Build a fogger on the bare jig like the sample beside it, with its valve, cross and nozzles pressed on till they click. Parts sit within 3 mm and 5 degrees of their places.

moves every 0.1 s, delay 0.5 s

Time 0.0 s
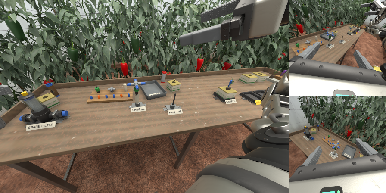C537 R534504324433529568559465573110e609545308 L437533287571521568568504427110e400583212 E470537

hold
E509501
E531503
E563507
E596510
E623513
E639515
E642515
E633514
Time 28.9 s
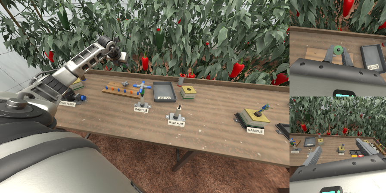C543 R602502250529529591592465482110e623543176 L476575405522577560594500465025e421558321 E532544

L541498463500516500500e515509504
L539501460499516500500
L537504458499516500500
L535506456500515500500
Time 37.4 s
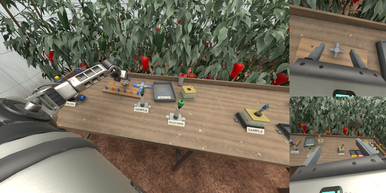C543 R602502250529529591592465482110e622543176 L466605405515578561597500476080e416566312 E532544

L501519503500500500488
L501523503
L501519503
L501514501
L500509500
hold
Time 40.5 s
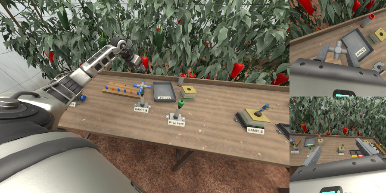C543 R602502250529529591592465482110e622543176 L503577397547578542566501425054e433561325 E532544

L528501453500519500500
L524502451500519500500
L520504449500519500500
L515504447499519500500
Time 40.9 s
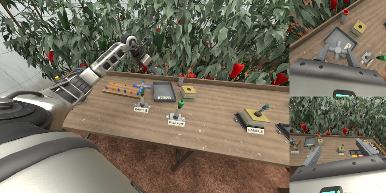C543 R602502250529529591592465482110e623543176 L523574379558577525540500408054e439563327 E532544

L511504447499518500500
L506504453500516500500
L503503463500513500500
L501501476499509500500
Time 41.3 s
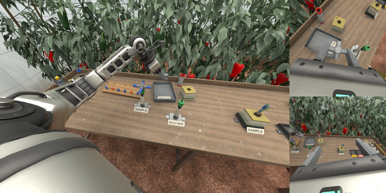C543 R602502250529529591592465482110e623543176 L533574361562578511516501401054e442566326 E532544

L500500489
L500500496500501500500
Le502503499
hold
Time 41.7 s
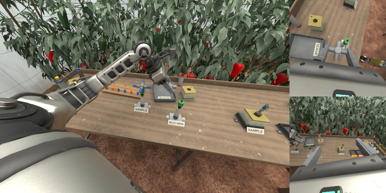C543 R602502250529529591592465482110e623543176 L538576338563578493488501401054e442568325 E532544

hold
hold
hold
hold
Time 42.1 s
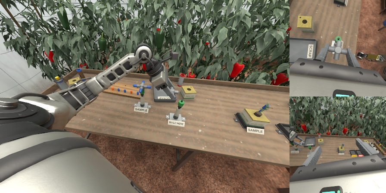C543 R602502250529529591592465482110e623543176 L538576335562578491485501401054e443569325 E532544

hold
L511501498
L523503495
L531504494
L531506495
L521508497
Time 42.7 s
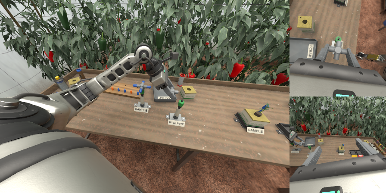C543 R602502250529529591592465482110e623543176 L538576335562578491485500401054e443569325 E532544

L509510498
L502509500
L500507500
L500507499
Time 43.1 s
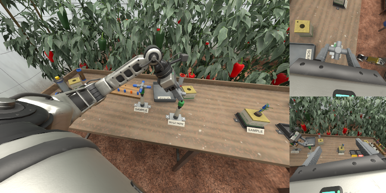C543 R602502250529529591592465482110e622543176 L549578333562578491485500401054e453570326 E532544

L500507499
L500510500
L500513500
L500514499
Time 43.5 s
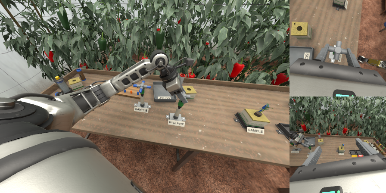C543 R602502250529529591592465482110e623543176 L552582333562578491485500401054e455572325 E532544

L500519499500501501500
L500519499
hold
hold
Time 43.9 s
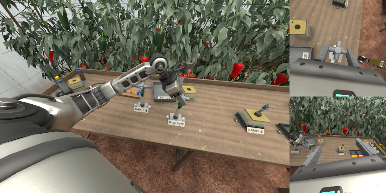C543 R602502250529529591592465482110e623543176 L552585333564577491485501401054e454573324 E532544

hold
L500513499
L500508500
L500503500
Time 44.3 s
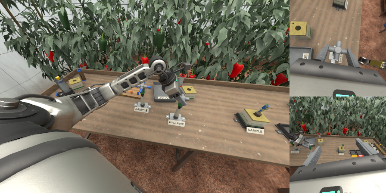C543 R602502250529529591592465482110e623543177 L552585333565576491485502401054e453574324 E532544

L500498500
L500497500
hold
hold
L500497500500500500520
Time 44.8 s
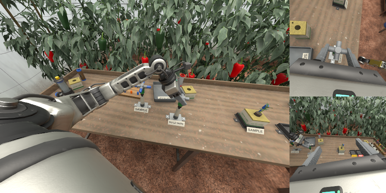C543 R602502250529529591592465482110e622543176 L552585333563577490485500401054e453573324 E532544

hold
hold
hold
L498495500
L494482501
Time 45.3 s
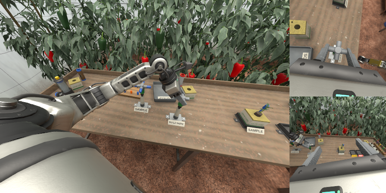C544 R602501250529529591592465482110e622543175 L552584333563577490485500401062e454573324 E532544

L488469504501498500500
L482461508501494498500e492488506
L475459513501490497500
L467462519502487496500
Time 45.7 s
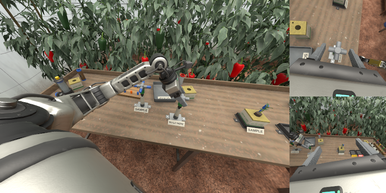C544 R602502250529529591592465482110e622543176 L552584333563577490485500401074e454572325 E532544

L462468525503485495500
L457476528502485495500
L455485530502485495500
L454492532502485494500
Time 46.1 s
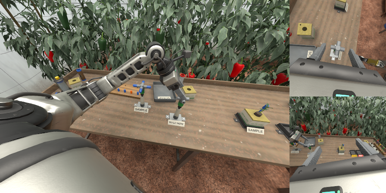C543 R602502250529529591592465482110e622543176 L546570335565576495491502400074e450567327 E532544

L453499533503484494500e454496477
L453506533503484495500e454496472
L453512532502485495464e457496469
L455517531502485495500e464501467
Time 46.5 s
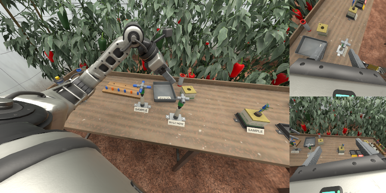C543 R602502250529529591592465482110e623543176 L526556348569570515516505401074e433562325 E532544

L457523530503484495500e476512467
L459528529503484495500
L460533527502484495500
L462538525502484495500
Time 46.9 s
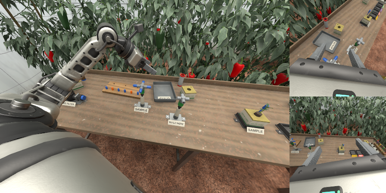C543 R602502250529529591592465482110e623543176 L505558362570563534539506408062e413561313 E532544

L466543523502484495500
L470546520502484495500
L474548518502484496500
L478550515502484496500
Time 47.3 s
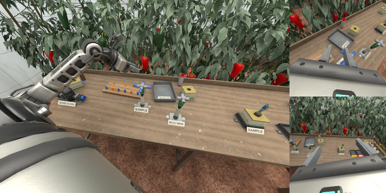C543 R602502250529529591592465482110e623543176 L487569374564556552559506420038e406569299 E532544

L483547511502486495500
L488538508502489496500
L493525505501493498500
L497511502
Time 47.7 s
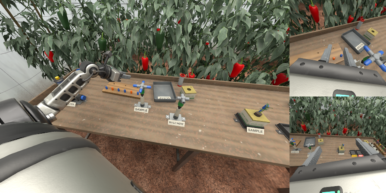C543 R602502250529529591592465482110e623543176 L475586382556551566575503434038e409582286 E532544

L499502500500499500500
L500500500
hold
hold
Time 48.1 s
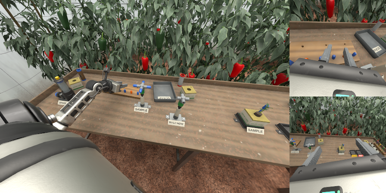C543 R602502250529529591592465482110e623543176 L468605387545545577586500450038e416590278 E532544

hold
hold
L502510501500500500495
L503519503500500500490
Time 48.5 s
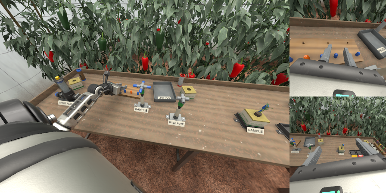C543 R602502250529529591592465482110e623543176 L468605387544545577587500450038e416591278 E532544

L503522503
L502519502
L501514501
L500509500
L500504500
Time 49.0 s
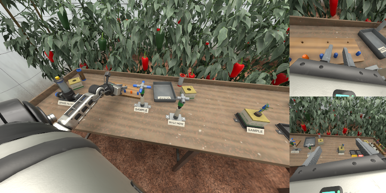C543 R602502250529529591592465482110e623543176 L469611387544545577587500450028e418592278 E532544

L500502500
hold
L500500500500500500472
hold
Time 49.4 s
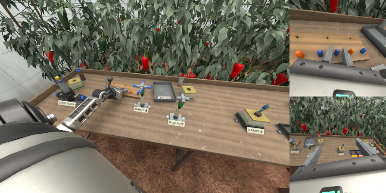C543 R602502250529529591592465482110e623543176 L469616388544545577587500450028e419593278 E532544

hold
hold
L500498500
L500487499
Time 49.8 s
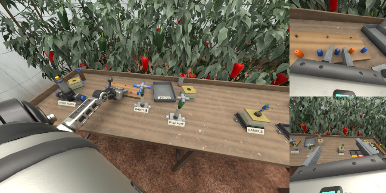C543 R602502250529529591592465482110e623543176 L469616388544545577587500450014e419593278 E532544

L500474498498500500500
L502462494492502500500
L504455489486503499500
L506453485483504499500
L508453482482504499500
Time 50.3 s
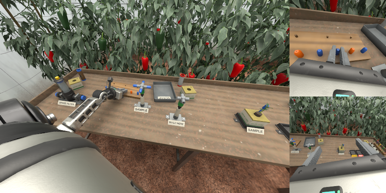C544 R602502250529529591592465482110e623543176 L469614388544545577587500450013e419593278 E532544

L510454480481504499500
L513456478481504499500
L516458476482504499500
L519460474482504499500
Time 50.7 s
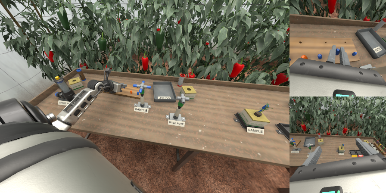C543 R602502250529529591592465482110e623543176 L470596383547557567585490448013e414586285 E532544

L522464473481505499500
L525467472481505499500
L530471472482504499500
L534475472482504499500e525485530
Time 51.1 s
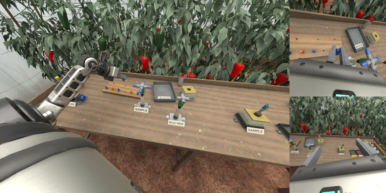C543 R602502250529529591592465482110e623543176 L475579375551571549582476448013e410574299 E532544

L539481473482504499500e534494530
L544487475482504499500e535493527
L547494479482504499500e533491523
L548499483482504498500e535495520
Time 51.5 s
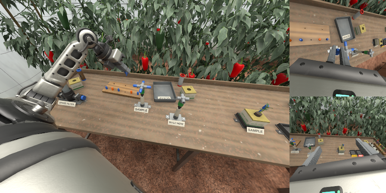C543 R602502250529529591592465482110e623543176 L487562362555581522578460453013e412560313 E532544

L548506488482503498500
L548511492482503498500
L548517496482504499500
L546522500482504499500
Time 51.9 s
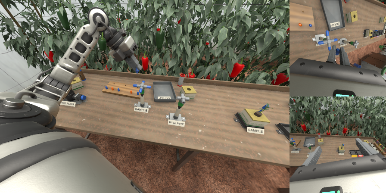C543 R602502250529529591592465482110e623543176 L505557351556583496575447461013e427557325 E532544

L542526503482503499500
L537529506484503499500
L528526506487503499500
L519520505491502499500
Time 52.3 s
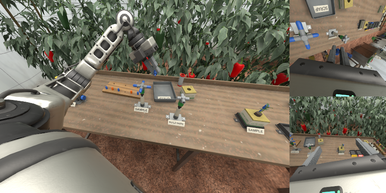C543 R602502250529529591592465482110e623543176 L526561348556577470572437473013e445559331 E532544

L510511504495500499500
L504505502
L501502501499500500500
hold
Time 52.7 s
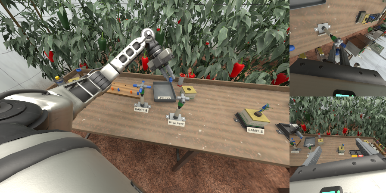C544 R602502250529529591592465482110e622543176 L542572349555566449571431486013e463561331 E532544

L500500501500500500500
hold
L499500500
hold
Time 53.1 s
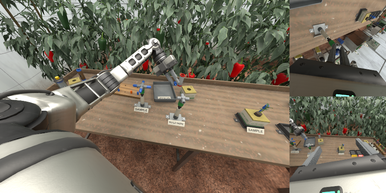C543 R602502250529529591592465482110e623543176 L545575350555563446570429489013e466561331 E532544

hold
hold
L508508498
L516516497
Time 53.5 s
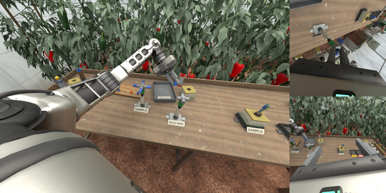C543 R602502250529529591592465482110e623543176 L545575351555563446570429489013e466561331 E532544

L521520495501499500500
L520520494
L513514492
L505506490
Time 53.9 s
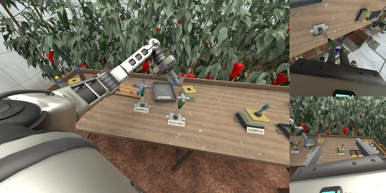C543 R602502250529529591592465482110e623543176 L547577350555563445570429489013e467561331 E532544

L501502491
L499501493
L499500495
L499500494
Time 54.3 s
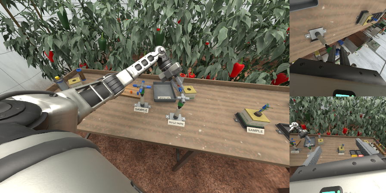C543 R602502250529529591592465482110e622543176 L554584347556564447570430489013e471564329 E532544

L499501489
L499501485
L499502481
L499503478
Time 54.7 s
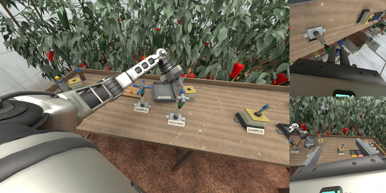C544 R602502250529529591592465482110e622543176 L554584345556564447570429489013e470566328 E532544

L499503478
hold
hold
hold
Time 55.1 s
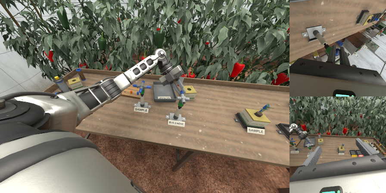C544 R602502250529529591592465482110e622543175 L553584342558564449570429490014e467568327 E532544

L500502487
L500502493
L500501498
L500500502
L500500503
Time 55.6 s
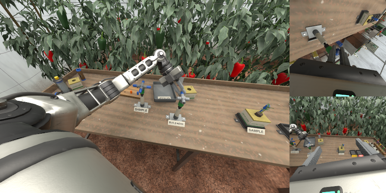C544 R602502250529529591592465482110e622543175 L553584341558564450570429490013e466568326 E532544

hold
hold
L500500502500500500520
hold
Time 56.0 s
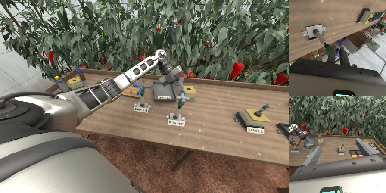C543 R602502250529529591592465482110e622543176 L553585343556564447570430489013e468567328 E532544

hold
L500499500
L499498501
L493492508
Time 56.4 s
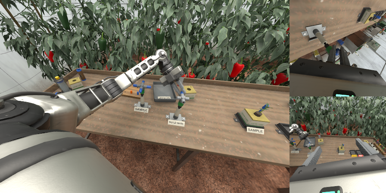C543 R602502250529529591592465482110e623543176 L554585343556564447570430489028e469567328 E532544

L485484515501500500500
L477474519505500500500
L471469521510500500500e483485508
L465468522514499500500e476486507
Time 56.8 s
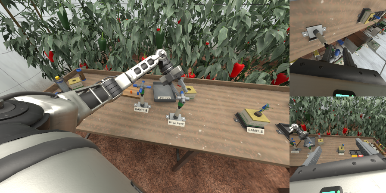C543 R602502250529529591592465482110e622543176 L553584344555564446570430489033e469566328 E532544

L460470522517499501500e469485506
L454475522518499501500e463487503
L452480522519499500500e461490500
L450487522519499501500
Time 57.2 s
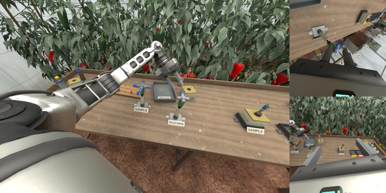C544 R602502250529529591592465482110e623543176 L544575351556568452570431484033e464561331 E532544

L448493522518499501500
L447500522518499501500
L447505522519499501504
L448510521519499501500
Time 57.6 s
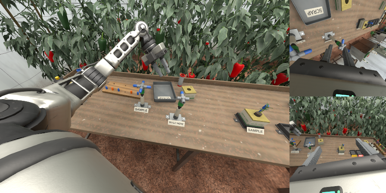C543 R602502250529529591592465482110e623543176 L525563360556578472571438467033e449556332 E532544

L449515521518499500500
L451521521518499500500
L453525520519499501500
L458529518518499501500e455459465
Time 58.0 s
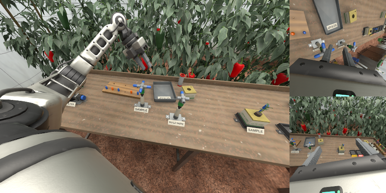C543 R602502250529529591592465482110e623543176 L502562370555584497573450453038e429553327 E532544

L462533516518500500500
L465537516518499500500e480438479
L468541516518498501500
L470544515519498500500
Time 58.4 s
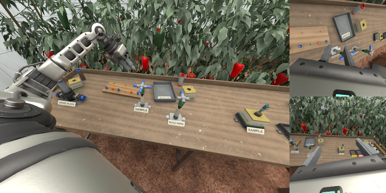C544 R602502250529529591592465482110e623543176 L478572379554581524574468441037e408548313 E532544

L473546512519499500500
L480540509516499501500
L487531507512499501500
L493518504507499501500
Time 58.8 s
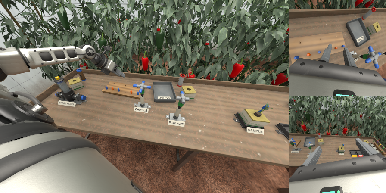C543 R602502250529529591592465482110e622543176 L464589386552572545575485436037e398526304 E532544

hold
L499501499
L500500499
hold
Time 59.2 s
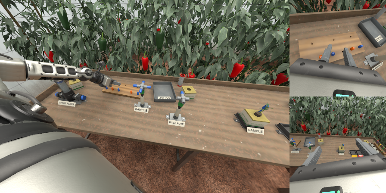C543 R602502250529529591592465482110e623543176 L456605389551562559576499435037e398531304 E532544

hold
hold
L502510501500500500495
L503520503500500500491
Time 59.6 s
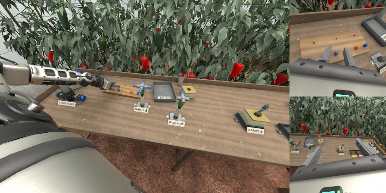C543 R602502250529529591592465482110e623543176 L456606389551562560576501435037e398532304 E532544

L503523503
L502519503
L501514501
L500510500
hold
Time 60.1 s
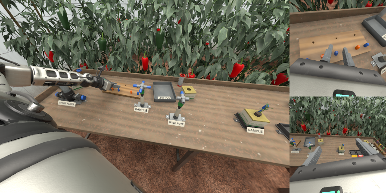C543 R602502250529529591592465482110e623543176 L456610390551562560576500435028e399535305 E532544

hold
L500500500
L500500500500500500472
hold
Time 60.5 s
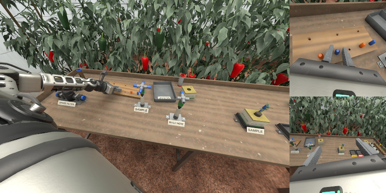C543 R602502250529529591592465482110e623543176 L457616391551562560576500435028e400541306 E532544

hold
hold
L501493500
L501480499499499499500
